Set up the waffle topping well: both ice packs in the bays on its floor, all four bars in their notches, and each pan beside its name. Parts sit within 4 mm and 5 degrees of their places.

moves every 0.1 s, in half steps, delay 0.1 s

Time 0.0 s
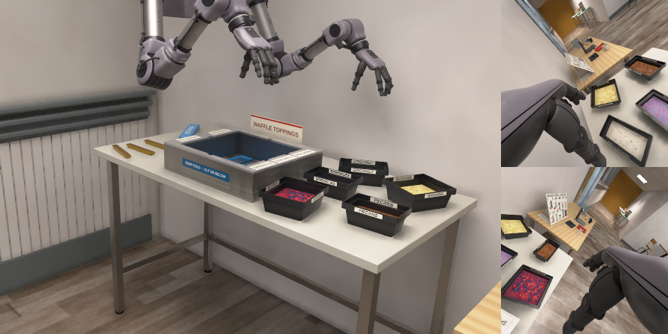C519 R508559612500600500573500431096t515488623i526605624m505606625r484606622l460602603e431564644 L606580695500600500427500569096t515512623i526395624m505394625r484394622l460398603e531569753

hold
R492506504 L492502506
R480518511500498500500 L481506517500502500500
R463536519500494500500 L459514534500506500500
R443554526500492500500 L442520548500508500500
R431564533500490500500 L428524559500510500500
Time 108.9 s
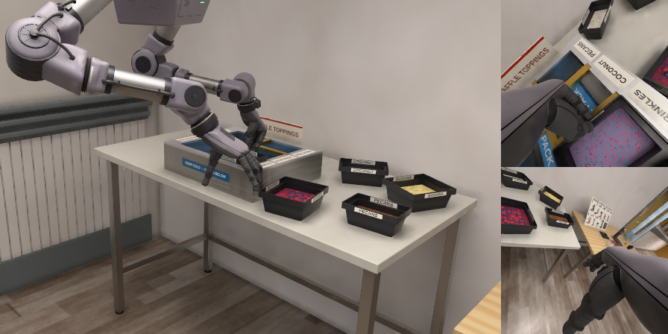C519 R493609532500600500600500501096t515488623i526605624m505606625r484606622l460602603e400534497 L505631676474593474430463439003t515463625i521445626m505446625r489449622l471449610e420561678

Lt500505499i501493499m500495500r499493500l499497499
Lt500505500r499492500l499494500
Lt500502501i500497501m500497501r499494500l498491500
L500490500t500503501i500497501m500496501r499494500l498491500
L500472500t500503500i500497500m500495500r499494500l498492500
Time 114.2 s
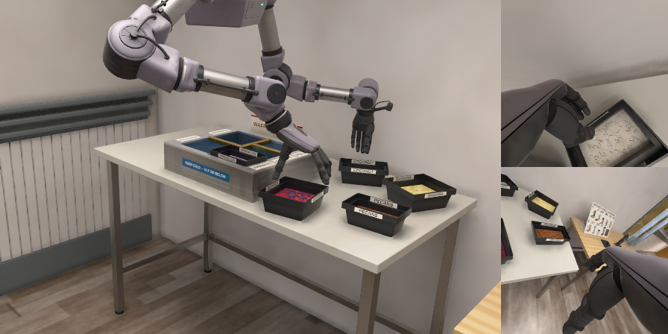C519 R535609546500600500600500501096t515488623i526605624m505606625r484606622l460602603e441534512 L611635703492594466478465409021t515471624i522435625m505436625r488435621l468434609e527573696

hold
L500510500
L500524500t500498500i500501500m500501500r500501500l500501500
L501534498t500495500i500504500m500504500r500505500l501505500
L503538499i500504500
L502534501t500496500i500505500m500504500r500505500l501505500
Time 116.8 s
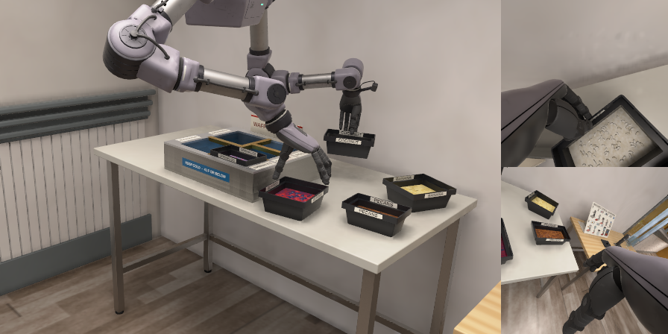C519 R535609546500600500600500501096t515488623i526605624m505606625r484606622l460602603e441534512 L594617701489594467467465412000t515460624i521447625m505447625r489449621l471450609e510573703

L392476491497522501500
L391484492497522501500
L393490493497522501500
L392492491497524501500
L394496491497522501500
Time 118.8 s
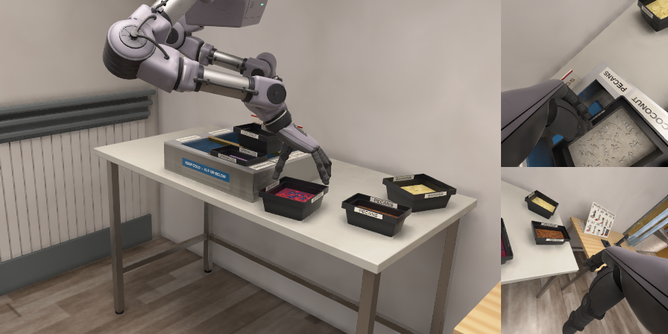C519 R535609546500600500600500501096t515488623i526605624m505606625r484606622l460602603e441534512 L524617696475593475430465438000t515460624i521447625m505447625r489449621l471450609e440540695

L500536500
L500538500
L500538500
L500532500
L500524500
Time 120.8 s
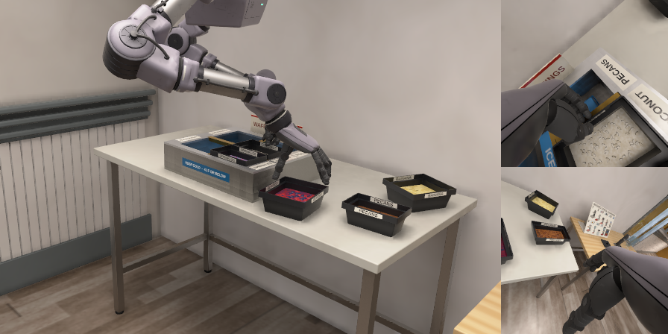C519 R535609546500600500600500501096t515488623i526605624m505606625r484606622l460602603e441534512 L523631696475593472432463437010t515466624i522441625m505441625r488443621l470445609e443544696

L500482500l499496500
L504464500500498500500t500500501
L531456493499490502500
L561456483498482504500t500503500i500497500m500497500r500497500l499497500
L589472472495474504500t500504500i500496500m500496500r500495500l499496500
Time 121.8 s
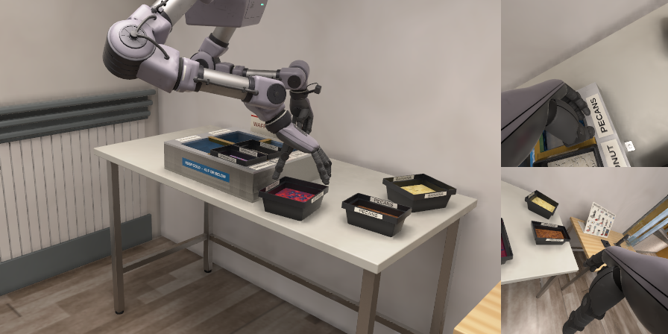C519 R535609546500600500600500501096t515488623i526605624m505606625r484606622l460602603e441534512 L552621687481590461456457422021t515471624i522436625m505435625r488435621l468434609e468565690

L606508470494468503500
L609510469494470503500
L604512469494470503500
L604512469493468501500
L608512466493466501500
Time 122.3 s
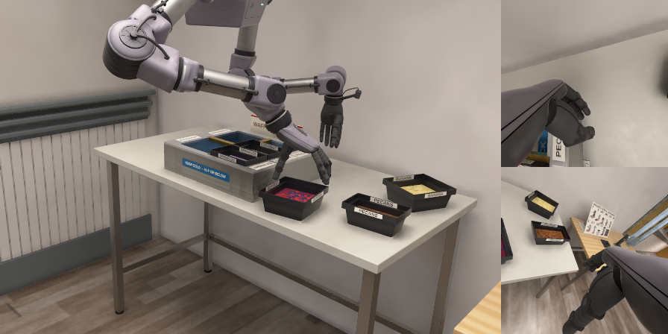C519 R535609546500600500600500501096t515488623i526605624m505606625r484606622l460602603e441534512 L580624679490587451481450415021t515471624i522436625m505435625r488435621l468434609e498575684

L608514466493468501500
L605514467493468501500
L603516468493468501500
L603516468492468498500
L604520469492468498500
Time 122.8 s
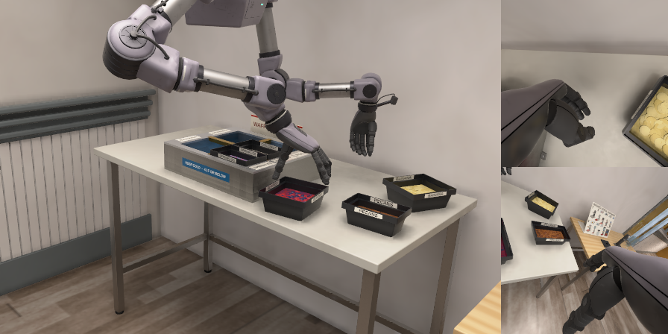C519 R535609546500600500600500501096t515488623i526605624m505606625r484606622l460602603e441534512 L609628670505583444507444417021t515471624i522436625m505435625r488435621l468434609e526574678

L597524470494470499500
L586526473495474497500
L564528477496480498500
L536526487498488499500
L514516496
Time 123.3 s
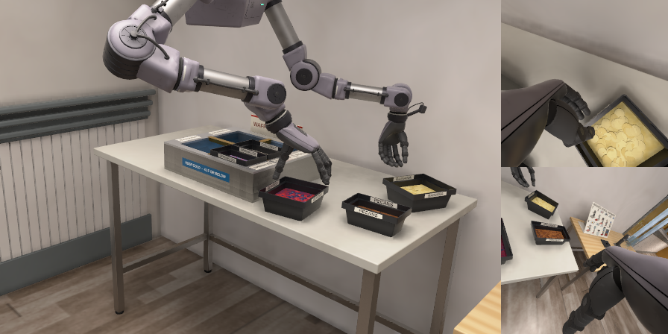C519 R535609546500600500600500501096t515488623i526605624m505606625r484606622l460602603e441534512 L634634663520579442527439425021t515471624i522436625m505435625r488435621l468434609e550564672

L503506499501498498500
hold
hold
hold
L500510500
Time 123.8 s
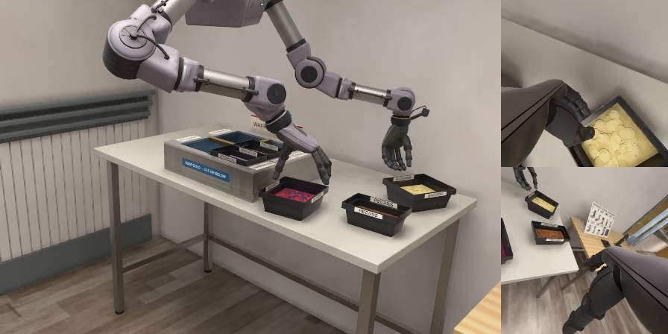C519 R535609546500600500600500501096t515488623i526605624m505606625r484606622l460602603e441534512 L636636662522579443528439426021t515471624i522436625m505435625r488435621l468434609e552563672

L500524500t500497500m500502500r500501500l500502500
L502534501t500494500i500503500m500505500r500505500l501505500
L501538503498500499500
L499534502t500495500i500504500m500505500r500505500l501505500
L497526501t500495500i500504500m500505500r500505500l501505500
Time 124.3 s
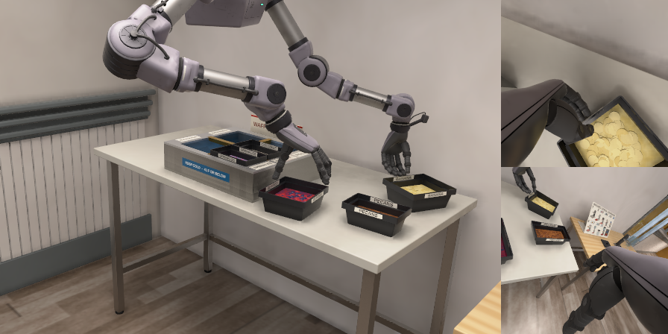C519 R535609546500600500600500501096t515488623i526605624m505606625r484606622l460602603e441534512 L636642662522579442528438426013t515466625i522438625m505439625r488439621l469438609e554562671

L500512500t500495500i500504500m500505500r500505500l501505500
L500506500t500500499i500504500m500505500r500505500l501505500
L500502500t500500499i500504500m500500499r500505500l501505500
Li500504500r500505500
Li500504500m500499500
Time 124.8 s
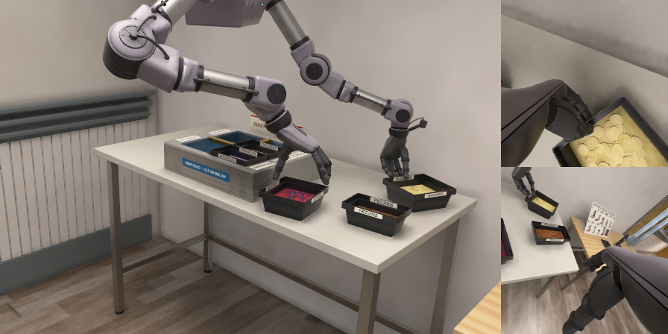C519 R535609546500600500600500501096t515488623i526605624m505606625r484606622l460602603e441534512 L636646662522579442528438426007t514466625i521444625m505444626r489446622l470446609e556561671

Lt501492498i500503499m500502500l500501500
Lt503480493i499508496m500506498r500503499
Lt504469486i499514493m500509496r500504498
L501498498t504468484i499515492r500505498
L501486498t504468484i499515493m500510495l500501500
L501468498
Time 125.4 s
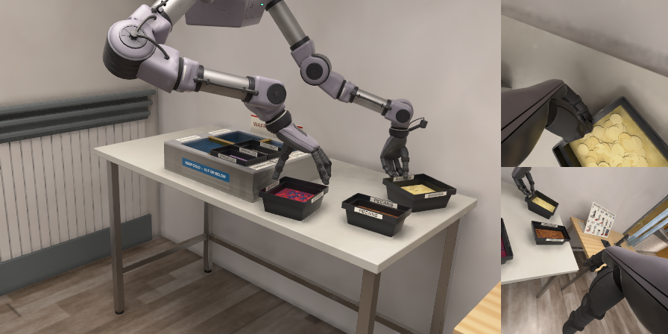C519 R535609546500600500600500501096t515488623i526605624m505606625r484606622l460602603e441534512 L635646662521579442528439426003t514463624i521446624m505444625r489448622l471448609e556560671

L502444501m500511495r500505497
L504422502r500505498
L504414502
L503418499t505467484r500502499
L502438501
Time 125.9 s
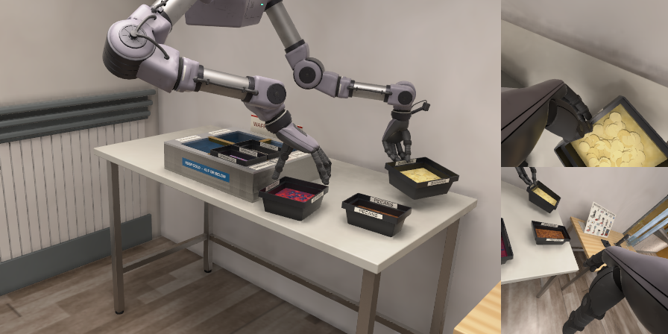C519 R535609546500600500600500501096t515488623i526605624m505606625r484606622l460602603e441534512 L635629662522580443528439426004t514464624i521446625m505444625r489450621l471449609e551564672

L503458499
L503478499
hold
hold
hold
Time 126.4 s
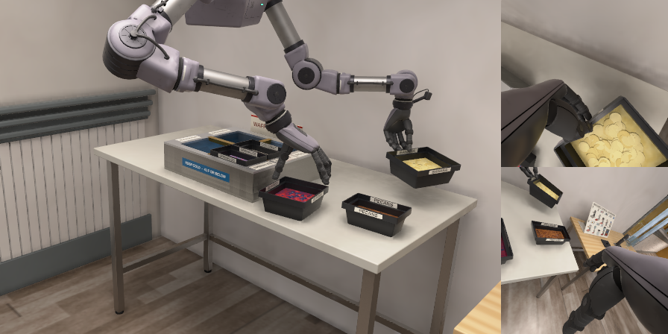C519 R535609546500600500600500501096t515488623i526605624m505606625r484606622l460602603e441534512 L635622662521579443528439426004t514464624i521446624m505444625r489450621l471449609e550564672

L502496501
hold
B498497502
B495491508
B490481517
B485470526
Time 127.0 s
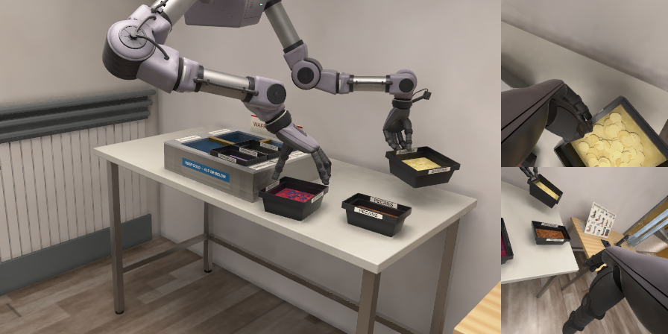C519 R534609546500600500600500502096t515488623i526605624m505606625r484606622l460602603e441534511 L634622663522579443529439426004t514464624i521446624m505444625r489450621l471449609e549564672

B480461534
B477453541
B475448545
L502498501497500498500 B472442550
B470438553
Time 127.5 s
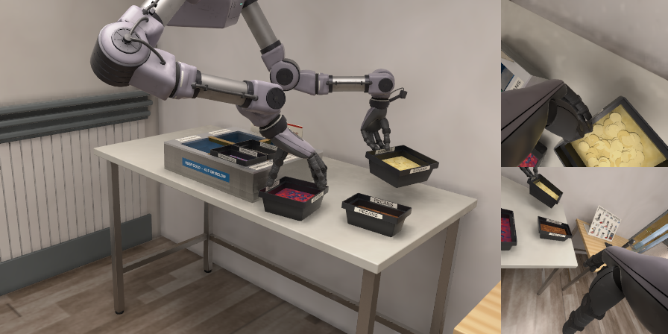C519 R530609534500600500599500515096t515488623i526605624m505606625r484606622l460602603e442534488 L615622663529579446538439430004t514464624i521446624m505444625r489450621l471449609e528564661

B471439553
Li499514494m500512494 B471440553
B472442551
B474447546
B477452542
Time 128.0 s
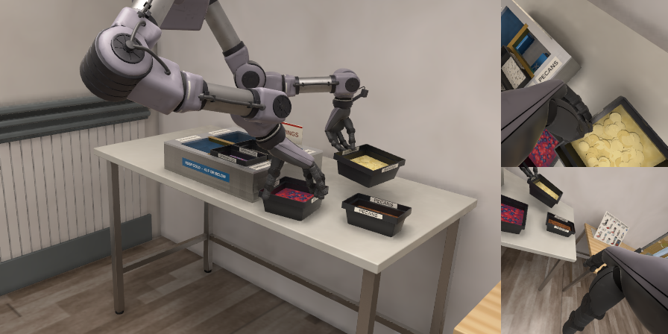C519 R526609516500600499594500533096t515488623i526605624m505606625r484606622l460602603e449534454 L584622658539579452550438439004t514464624i521446625m505444625r489450621l471449609e500565640

B481460535
B485469528
B489479519
L502496503 B494490509
hold
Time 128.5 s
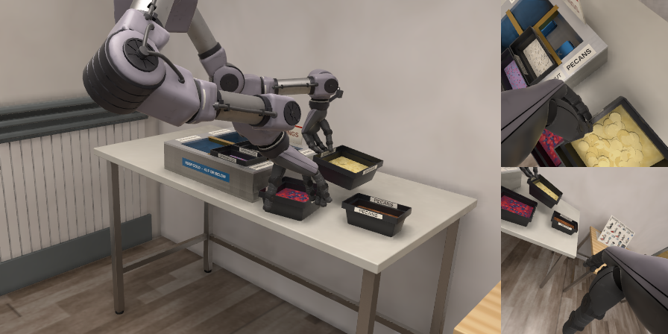C519 R526609504500600499590500545096t515488623i526605624m505606625r484606622l460602603e457534433 L567622652544579457557438446004t514464624i521446625m505444625r489450621l471449609e485565625

hold
hold
hold
L498496501t506467484r500501500
L495482506499504498500
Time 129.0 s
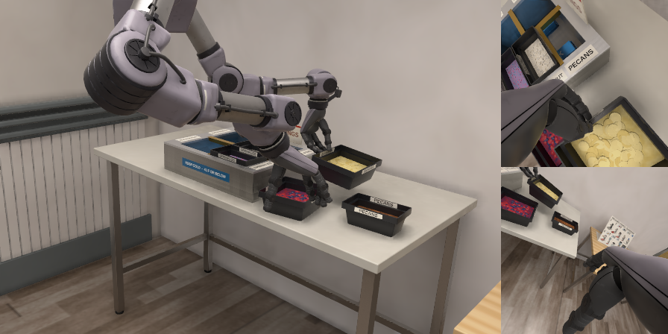C519 R526609504500600500589500545096t515488623i526605624m505606625r484606622l460602603e457534433 L567622653545579458557439446004t514464624i521446625m505444625r489450621l471449609e485564624

L485468513499510498500
L469462528499520498500
L450472539500528500500t504479489i499515493m500506498r500503499l500499500
L441478548500534500500
L451484541500530500500r500502499
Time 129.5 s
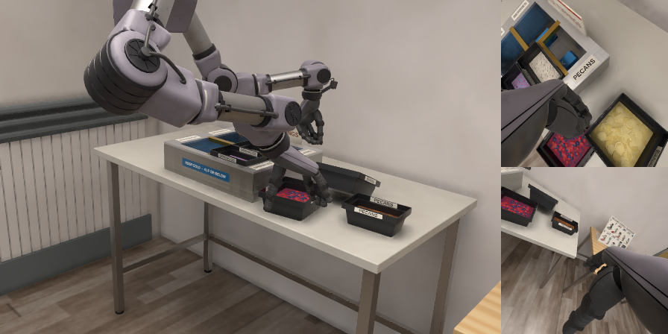C519 R526609504500600500589500545096t515488623i526605624m505606625r484606622l460602603e457534433 L560615658539579453549439438000t515452620i521447625m505449623r489451621l471449609e479567629

L472492523t504479489i499517493m500507497
L494498505
Lt505478488
Lt504482491i499515493m500506497r500499500
Lt502490495i499510496m500503499r500498501
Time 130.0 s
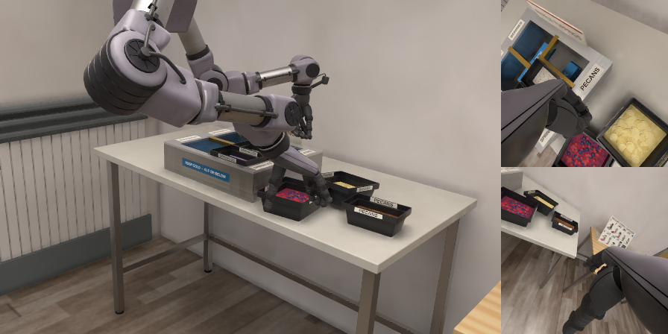C519 R526609504500600500589500545096t515488623i526605624m505606625r484606622l460602603e457534433 L553613663533579448541438432000t514451621i521447625m505449624r489453620l471448609e474568635

Lt501499499i500505498m500501500r500497501 B505497506
Lt500506501i500501500m500499501r500497501 B517489519
Lt500505501i500501500m500499501r500498501 B531482534
Li500501500 B540477544
B538477543
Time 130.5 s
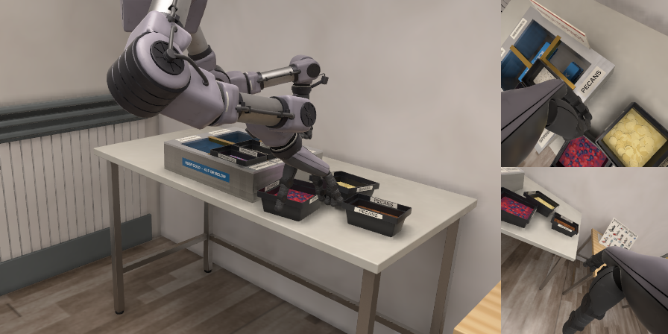C519 R536609506500600500587500549096t515488623i526605624m505606625r484606622l460602603e471534431 L554613666535579450544439435000t514457622i521447625m505448625r489450621l471448609e477568634

B529482533
Lt501493497i500504498m500502498r500501499 B515491518
Lt503481491i499511495m500506496r500503499
Lt504475487i499514493m500508496r500503499
Lt503485493i499509496m500505498r500501500
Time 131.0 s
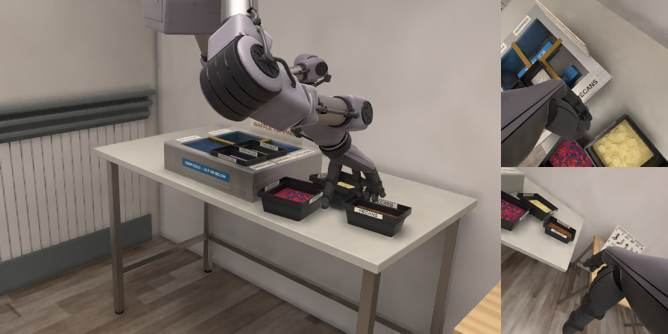C519 R555608511500600500582500558096t515488623i526605624m505606625r484606622l460602603e497534430 L558613672540579453550438439000t514455621i521448625m505449624r489451621l471448609e483568632

Lt500512503i500497502m500499501r500497501
Lt500509503i500499502m500500501
Lt500506502
Lt500501501i500502500m500501500
hold
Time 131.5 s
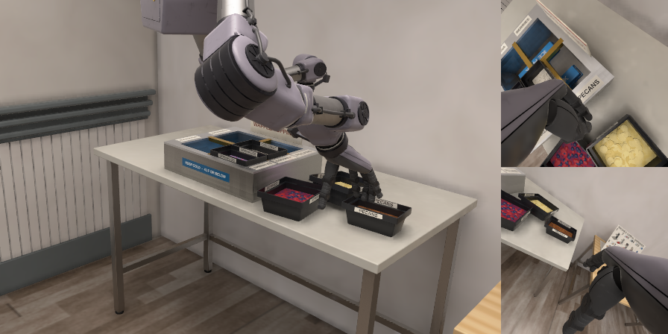C519 R554609511500600500582500558096t515488623i526605624m505606625r484606622l460602603e496534430 L557613672540579453550439439000t514462623i521446627m505448626r489449621l471448609e483568632

hold
L508512489499500503500t501503501i501493500m500494500r499494500l499493500
L517524477496500505500t501506501i501490500m500491500r499493500l499494500
L531542461495498507500t501509501i501488500m500489500r499493499l498491500
L541554449493498508500i501492500m500492500r499491500
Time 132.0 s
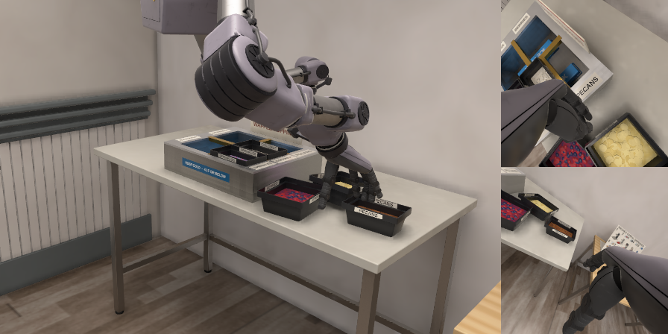C519 R554609511500600500582500558096t515488623i526605624m505606625r484606622l460602603e496534430 L559616669538579452551439440006t514464624i521444626m505444625r488444621l470443609e485567630

L542566446491498509500m500495500l499494500
L537568454493498508500l499496500
L523558470497498506500
L512540485r500499500
L503522494
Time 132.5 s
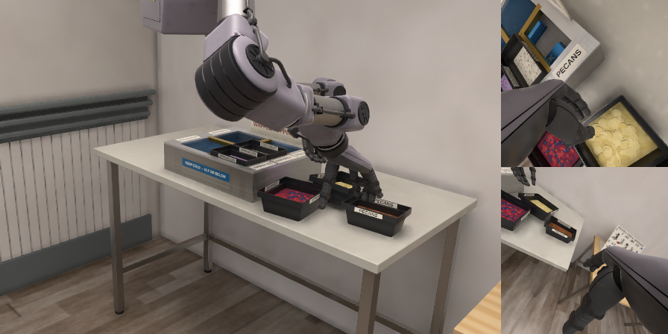C519 R554609511500600500582500558096t515488623i526605624m505606625r484606622l460602603e496534430 L568631657533578447557439445020t515471624i522436626m505435625r488435621l468435609e498563624

L500506500500500500500
hold
hold
L500500500
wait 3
L500512500
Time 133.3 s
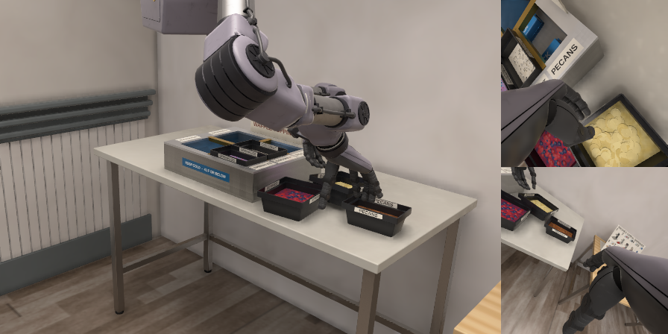C519 R554609511500600500582500558096t515488623i526605624m505606625r484606622l460602603e496534430 L569634657533578447557439445021t515471624i522436626m505435625r488435621l468434609e499562624

L501524502t500498500i500504500m500502500r500501500l500502500
L501534502t500494500i499507500m500505500r500504500l501505500
L501536502i499507499m500505500r500504500l501505500
L501534502t500495500i499508499m500506500r500504500l501506500
L500526500500500500500t500495500i500502500m500506500r500504500l501506500
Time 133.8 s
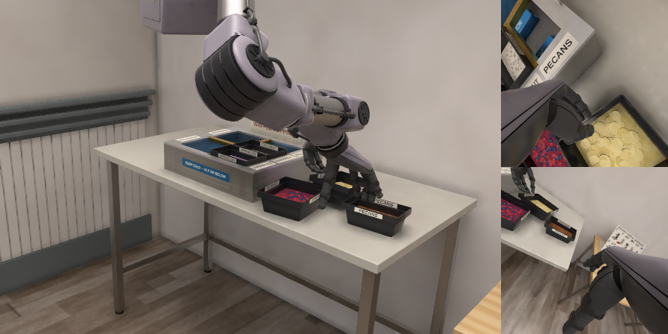C519 R554609511500600500582500558096t515488623i526605624m505606625r484606622l460602603e496534430 L569641657533578447557439445011t515466625i521442626m505439626r488438621l469439610e502560625

L502514499t500495500m500506500r500504500l501506500
Lt500500499m500506500r500505500l501506500
Lt501492498i500505499m500502499r501506500l501505500
Lt502479492i499511496m500505497r501508500
Lt504467485i499516493m500507495
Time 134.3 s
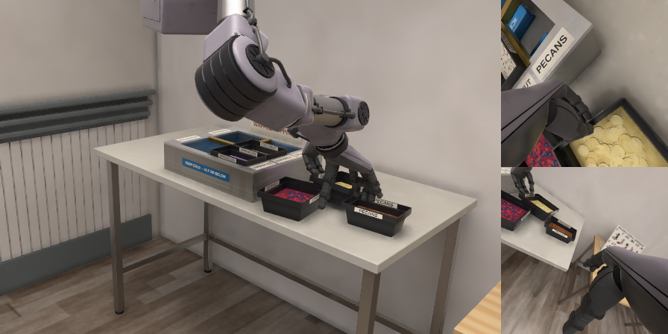C519 R554609511500600500582500558096t515488623i526605624m505606625r484606622l460602603e496534430 L569644658533578447557439445006t515466625i521445626m505446626r489445622l471448610e504559626

Lt505466483i499517492m500510494
Lm500511494r500505497
Lm500511495r500506497
hold
Lr500504498
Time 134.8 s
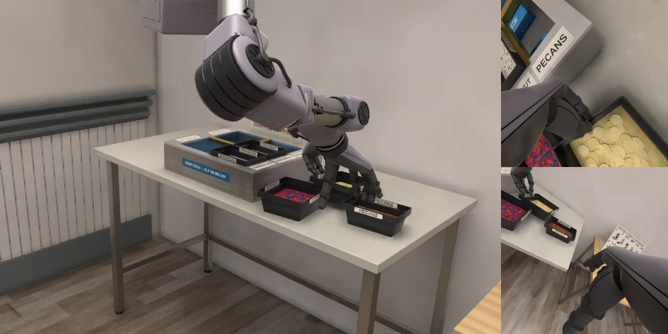C519 R554609511500600500582500558096t515488623i526605624m505606625r484606622l460602603e496534430 L569644657533579448557439445002t514463624i521447625m505445625r489450621l471449610e504559626

hold
L503500501
hold
hold
hold
L500490500
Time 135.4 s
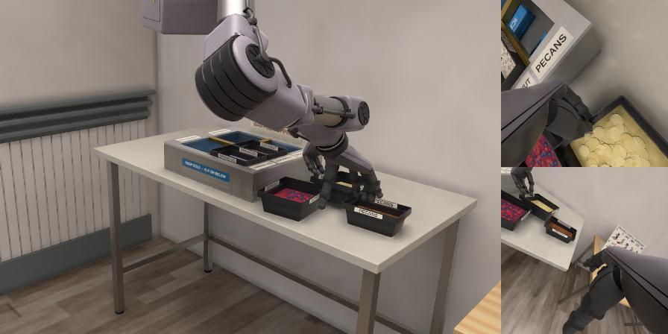C519 R554609511500600500582500558096t515488623i526605624m505606625r484606622l460602603e496534430 L569644657533579448557439445002t514462624i521447625m505445625r489450621l471449610e504559626

L500478500
L501468502
L503466501i499518492r500501500
L504464503
L501472502
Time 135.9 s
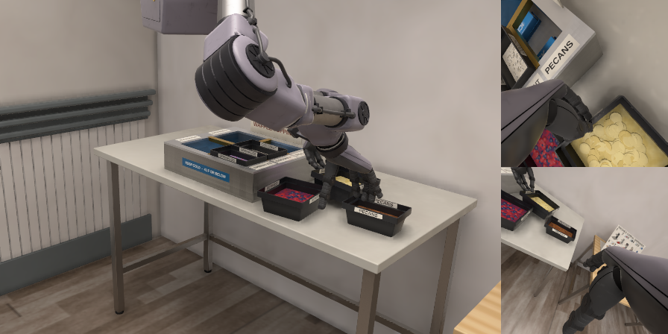C519 R554609511500600500582500558096t515488623i526605624m505606625r484606622l460602603e496534430 L569638657533579448558440445003t514463624i521446625m505445626r489451621l471449610e502561625

L499482503
hold
hold
hold
L501498502496500497500
hold
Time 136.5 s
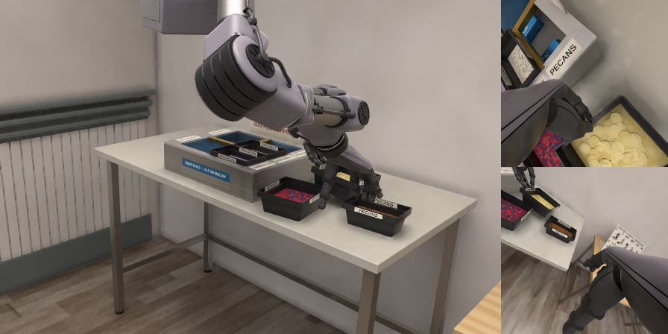C519 R554609511500600500582500558096t515488623i526605624m505606625r484606622l460602603e496534430 L569635657533579448558440445003t514463624i521446625m505444626r489451621l471449610e500561625

hold
L502498499
hold
hold
hold
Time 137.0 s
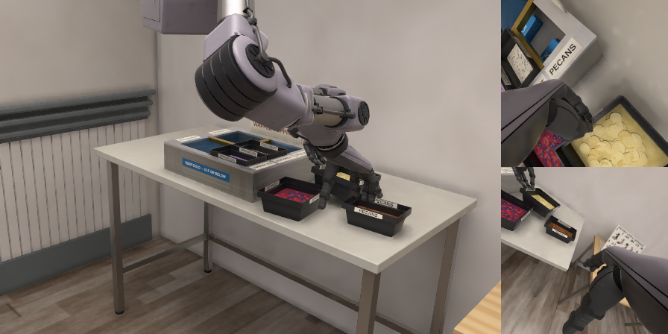C519 R554609511500600500582500558096t515488623i526605624m505606625r484606622l460602603e496534430 L569635657533578447557439445003t514463624i521446625m505444626r489451621l471449610e500561625

L503498501
hold
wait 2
L499480503
L501462502498500496500
L501450502499498494500
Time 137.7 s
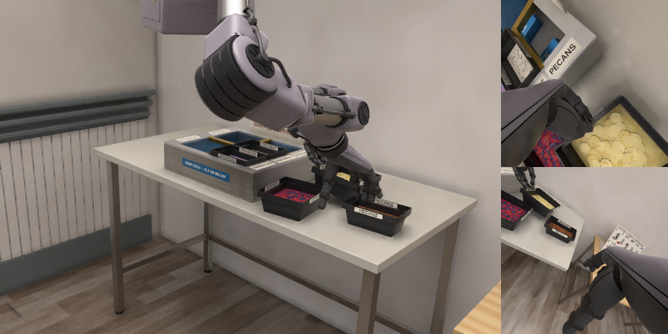C519 R554609511500600500582500558096t515488623i526605624m505606625r484606622l460602603e496534430 L569634657533578447557439445003t514463624i521446625m505444626r489451621l471449610e500562625

L497446499500494491500
L497444499499492489500
L497446499500494487500
L500450500501494488500
L500458500500494491500
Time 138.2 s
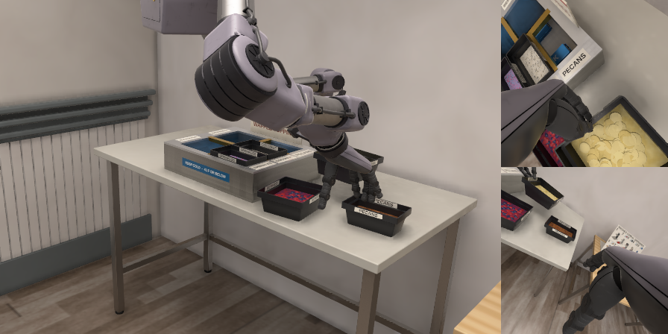C519 R554609511500600500582500558096t515488623i526605624m505606625r484606622l460602603e496534430 L569621657541577451555436446003t514463624i521446625m505444626r489451621l471449610e494565622

L500474500
hold
L501498502496500497500
hold
hold
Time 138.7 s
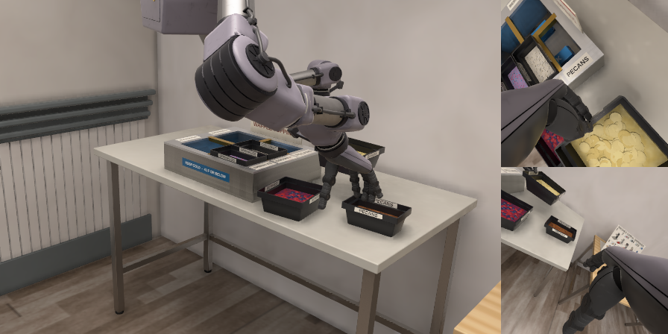C519 R554609511500600500582500558096t515488623i526605624m505606625r484606622l460602603e496534430 L569615657544576452555435448004t514464624i521446626m505444626r489451621l471449610e492566622

L500498500i498519491
hold
hold
L493496508499504498500
L483496516499510498500
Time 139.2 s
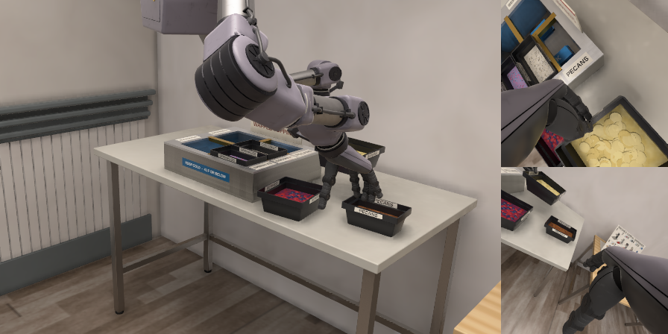C519 R554609511500600500582500558096t515488623i526605624m505606625r484606622l460602603e496534430 L569615657545576452555435448003t514464624i521446625m505444626r489451621l471449610e492566622

L468494526499518498500
L459492533498524496500
L453492539496526497500
L448492543496530497500
L446490544499532498500
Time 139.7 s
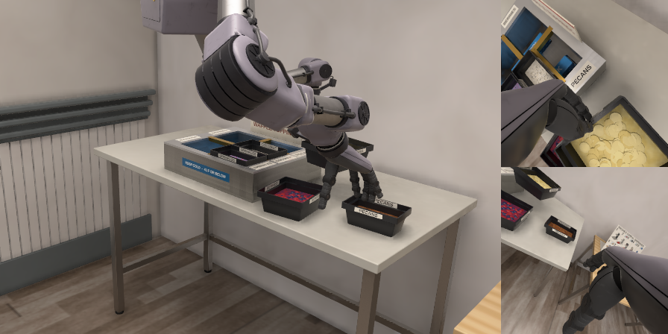C519 R554609511500600500582500558096t515488623i526605624m505606625r484606622l460602603e496534430 L560614663536575445545434439003t514464624i521446625m505444626r489451621l471449610e485568628

L444490543499532498500
L444492543497530499500
L445492542496530497500
L448490543496530497500
L445490545497532499500
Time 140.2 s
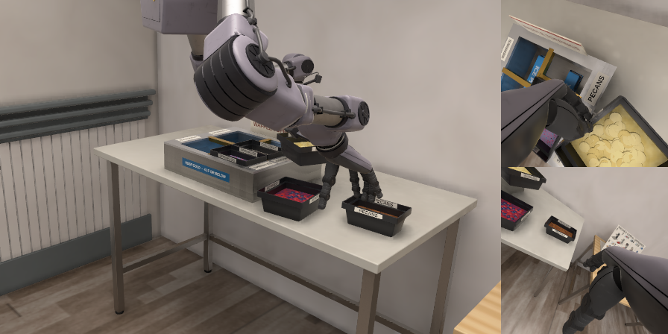C519 R554609511500600500582500558096t515488623i526605624m505606625r484606622l460602603e496534430 L545613674520575437526434429003t514464624i521446625m505444626r489451621l471449610e473568640

L446492544497532499500
L445492542497532499500
L445490542497530499500
L445490542497530499500
L445492542497532499500
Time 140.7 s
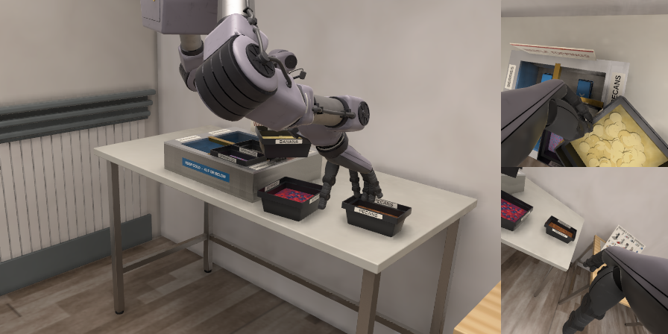C519 R554609511500600500582500558096t515488623i526605624m505606625r484606622l460602603e496534430 L530611685501575434504434425003t514464624i521446625m505444626r489451621l471449610e461563652

L445492542497530499500
L445492542498530501500
L445492542498530501500
L445494541496532502500
L446494540496530502500
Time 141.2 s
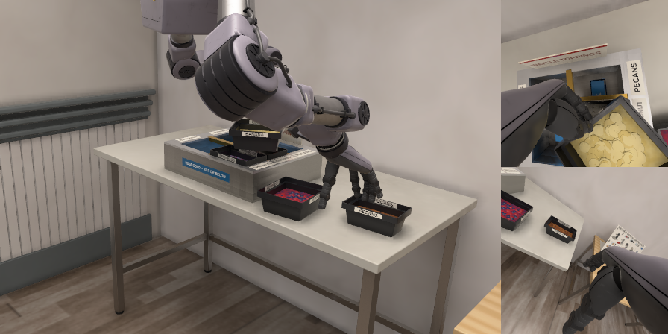C519 R554609511500600500582500558096t515488623i526605624m505606625r484606622l460602603e496534430 L514609696482575436483434427003t514464624i521446625m505444626r489451621l471449610e449556663

L446496540498530501500
L445496542497530499500
L445498541496530502500
L445500541496532502500
L446504540498530501500t506466483i498519490r500501500
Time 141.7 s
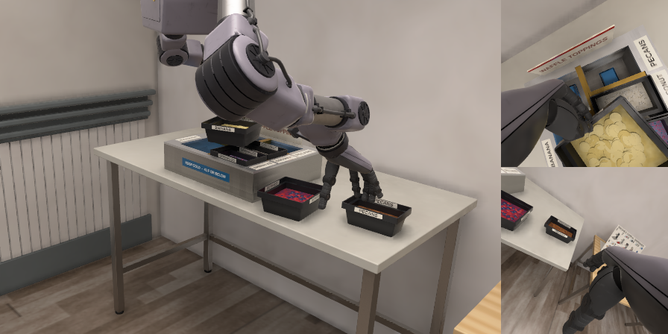C519 R554609511500600500582500558096t515488623i526605624m505606625r484606622l460602603e496534430 L499609706465574443463433435003t514464624i521446625m505444626r489451621l471449610e440547670

L445510538498530501500
L449516536498528501500
L459522529498522501500
L475524518498514501500
L489524508
